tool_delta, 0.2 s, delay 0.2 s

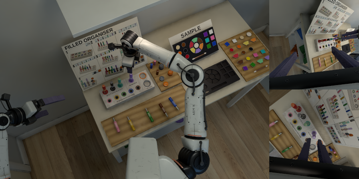R -28 1098 570, -1 100 0, 24 0 97, 25. L -373 1022 344, 46 74 49, 71 -64 30, 128. Base. Camera 1284, -1 92 38, 100 1 0

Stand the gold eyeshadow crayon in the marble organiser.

R500500501 L500500500 B503500475
